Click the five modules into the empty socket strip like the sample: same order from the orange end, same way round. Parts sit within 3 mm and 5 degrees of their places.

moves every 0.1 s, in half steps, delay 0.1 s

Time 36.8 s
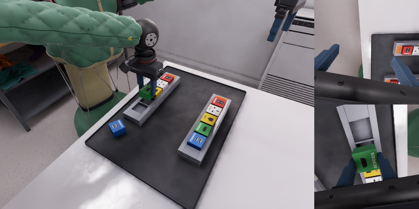C544 R489614383500600500415500553044e381520329 L602570408500600500428500430110e580531532

R497506501
R497514501
R497518501
R498516499
R498516499
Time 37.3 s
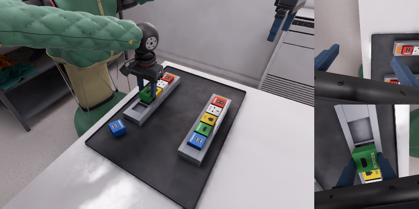C544 R489617383500600500415500553044e382522329 L602570408500600500428500430110e580531532

R497514501
R497512501
R497510501
hold
hold
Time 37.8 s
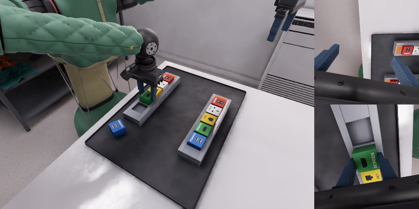C544 R489621383500600500415500553044e383524328 L602570408500600500428500430110e580531532

hold
R497508501
R497516501
R497524501e514516497
R499524502503500499500e514516497
R499528502
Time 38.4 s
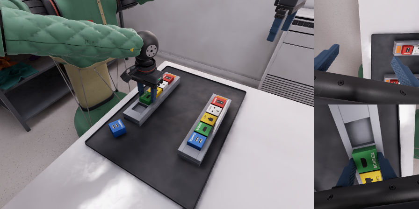C544 R489623383500600500415500553044e384524328 L602570408500600500428500430110e580531532

R499526502
R499528502
R497526501
R497518501
R497508501
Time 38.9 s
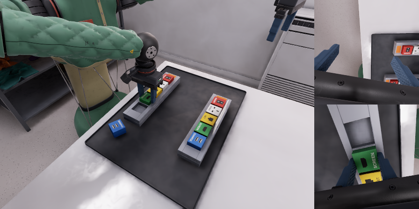C544 R489623383500600501415500553044e384525328 L602570408500600500428500430110e580531531

R499500502
R499494502
R499492502
hold
hold
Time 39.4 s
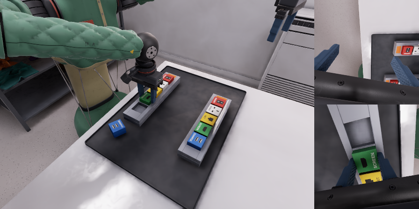C544 R489623383500600501415500553044e383525328 L602570408500600500428500430110e580531532

hold
R499494502500500500522
hold
R499496502
hold
hold
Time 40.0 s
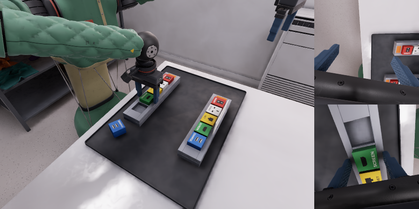C544 R489623384500600501415500553066e384525328 L602570408500600500428500430110e580531532

hold
hold
hold
R496488499
R493474495500496500500
R483452483501482498500
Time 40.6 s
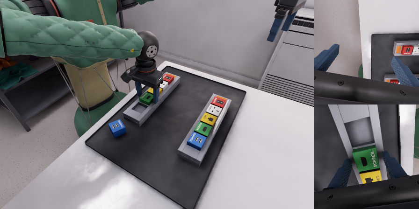C544 R489621383500600501415500552066e383524328 L602570408500600500428500430110e580531532

R470438467501466498500e448492497
R451444443500442500500
R437464423500422500500
R428490413500414500500e402548482
R428512413498412499500e407550486
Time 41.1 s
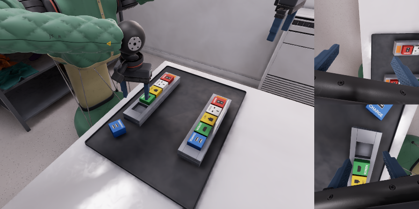C544 R478610370500600501400500508066e365525326 L602570408500600500428500430110e580531532

R434538419498416499500e421556487
R443556431500428500500e440558490
R460552453500450500500
R479532477498474499500
R492512493497488501500
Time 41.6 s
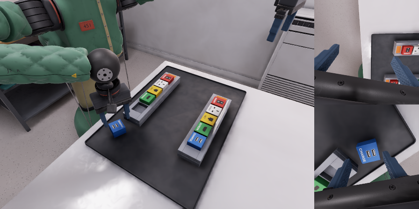C544 R464622352501600501415501448066e343539324 L602570407500600500428500430110e580531532

hold
hold
R499498502
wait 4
R501498503
hold
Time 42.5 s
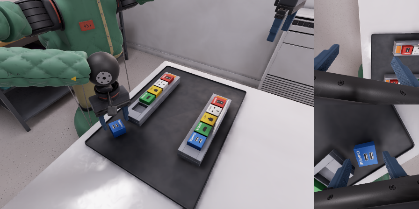C544 R464623352500600500415500447066e343539324 L602570408500600500428500430110e580531532

hold
hold
R497506501
R497514501
R497520501
R499520502
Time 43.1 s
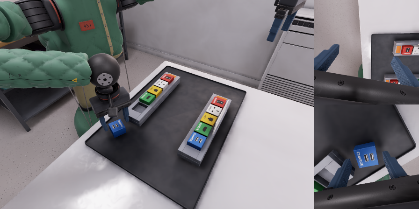C544 R464624352500600500415500447066e344540323 L602570408500600500428500430110e580531532

R499514502
R499508502
hold
hold
hold
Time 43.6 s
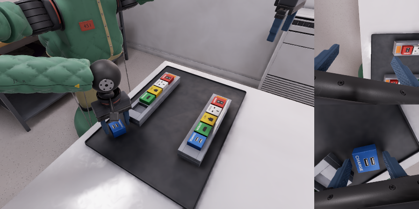C544 R464628352500600500415500447066e344542323 L602570408500600500428500430110e580531532

R499498502500502500460
R500498500500502500460
R500498500500500500460
R499496502500500500460
R497496501500500500490
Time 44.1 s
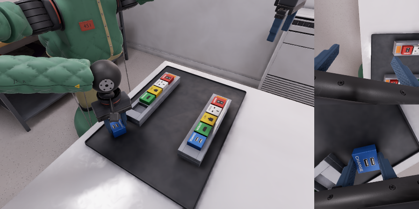C544 R464628352500600500415500447044e344542323 L602570408500600500428500430110e580531532

R497496501500500500490
R499498502500500500490
hold
hold
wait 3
R500490504498494499500
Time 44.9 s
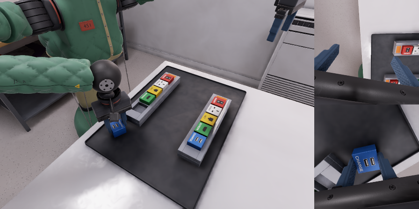C544 R464628352500600501415500447044e344542323 L602570408500600500428500430110e580531532

R502480507498486499500e511488500
R510456514500466500500e521482501
R517438522500446500500e525480501
R524434528500428500500e532478501
R527440531500416500500e540482500
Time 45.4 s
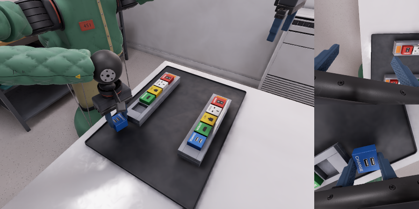C544 R466619355500600500434500424044e347537324 L602570408500600500428500430110e580531532

R528460534500412500500e544492497
R526482533500412500500e546500496
R526494533500410500500e549506495
R528496534500412500500e549506495
R528496534500412500500e551508496
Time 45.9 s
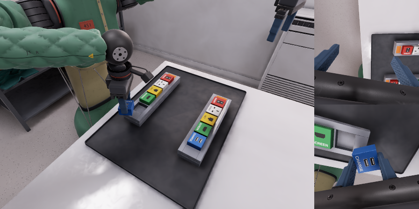C544 R474612363500600500509500400044e357535323 L602570408500600500428500430110e580531532

R526498533500412500500e551512496
R525498531500414500500e548512497
R525498529501420498500e546512498
R519502524501436498500e539516498
R513504518500456500500e531512497
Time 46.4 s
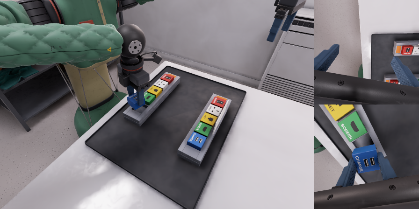C544 R480612371500600500571500430044e365536323 L602570408500600500428500430110e580531532

R505504510500476500500
R500502504
hold
R498498499500500500500
hold
hold
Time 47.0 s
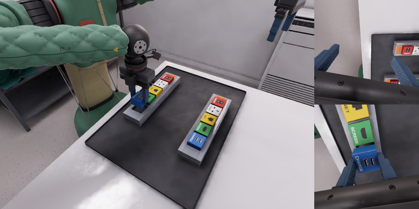C544 R483614373500600500585500447044e369537323 L602570408500600500428500430110e580531532

hold
hold
R496498500
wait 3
R498504499
R496512499498500499500
R496518499
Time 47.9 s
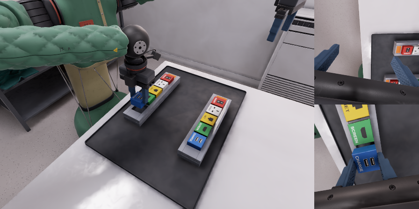C544 R482614373500600500585500447044e369538322 L602570408500600500428500430110e580531532

R498516499
R500516500
R499514502
R497512501
R497508501
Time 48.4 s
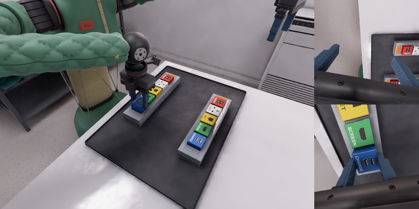C544 R482620373500600499585500447044e369540322 L602570408500600500428500430110e580531532

R497504501
hold
hold
R497510501
R497518501
R497526501e513512499
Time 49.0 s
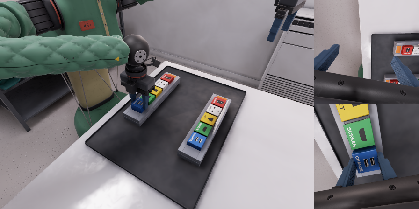C544 R482622373500600499585500447044e370542322 L602570408500600500428500430110e580531532

R498526499
R498532499
R498536499
R498534499
R497528501
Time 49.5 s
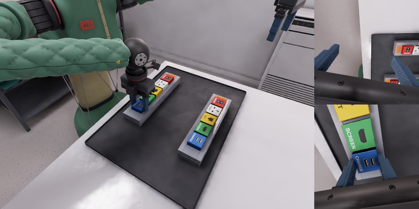C544 R482623373500600499585500447044e370542322 L602570408500600500428500430110e580531531

R497518501
R497508501
R497500501
R497494501
hold
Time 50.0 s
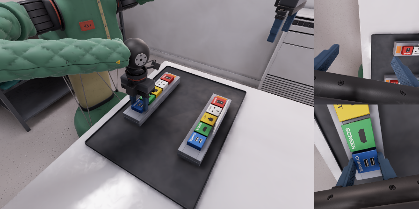C544 R482623373500600499585500447044e370542322 L602571408500600500428500430110e580531531

hold
hold
hold
R497494501500500500522
R497496501
hold
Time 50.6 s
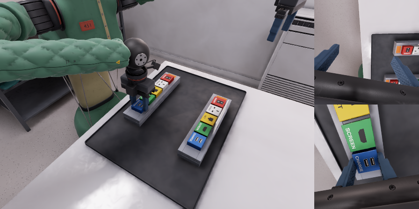C544 R482623373500600499585500447054e370542322 L602570408500600500428500430110e580531532

hold
hold
hold
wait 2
R498492499
R498484499500500500540
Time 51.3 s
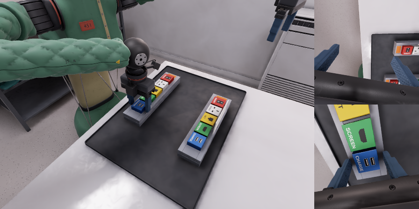C544 R482623373500600499585500447066e370542322 L602570408500600500428500430110e580531532

R494464500500500500540
R484444496500500500540e483478504
R464424486501500498530e456476504
R445414477e431478506
R425410465500500500500e412484507
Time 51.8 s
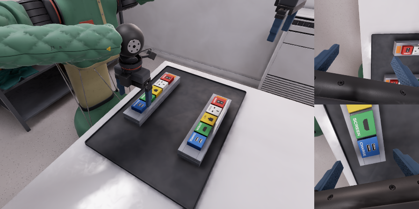C544 R477610371500600499585499447106e364537323 L602570408500600500428500430110e580531532

R418414462e407492509
R423428466e417498511
R436444471e432500510
R458466482
R478484491
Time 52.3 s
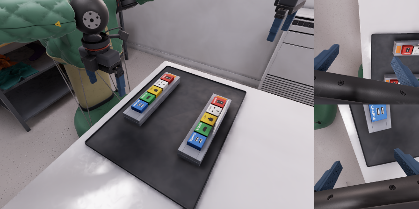C544 R458591362500600499585499447110e337534326 L602570408500600500428500430110e580531532

hold
R497496501
hold
hold
hold
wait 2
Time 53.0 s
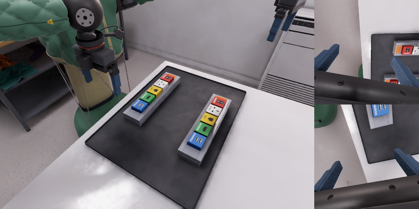C544 R457591361500600499585500447110e336534326 L602570408500600500428500430110e580531532

R501498503
hold
hold
hold
hold
hold
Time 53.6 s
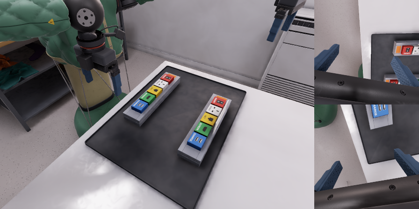C544 R457591361500600499585500447110e336534326 L602570408500600500428500430110e580531532

hold
hold
hold
hold
hold
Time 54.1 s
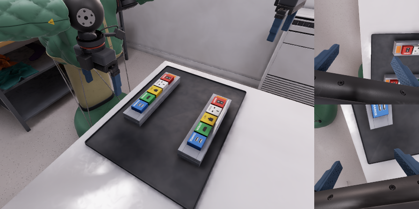C544 R457591361500600499585500447110e336534326 L602570408500600500428500430110e580531532

done
